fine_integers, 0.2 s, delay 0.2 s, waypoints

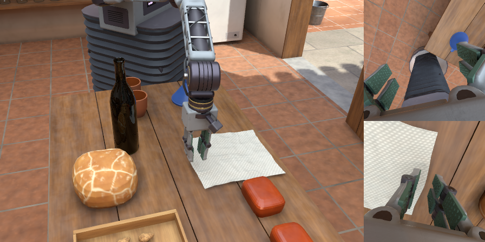R 618 -615 62, -4 -4 -100, -71 -70 5, 26. L 500 -89 378, 0 0 -100, 0 -100 0, 112. Camera 962 -1334 703, -39 73 -56, 88 48 1
61841,-61462,6173,28543,-11966,-287,2591,50041,-8950,37815,-31393,-4,36,11200

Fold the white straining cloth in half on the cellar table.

61732,-61301,5973,28607,-11886,-232,2591,50039,-8926,37837,-31407,-3,15,11200
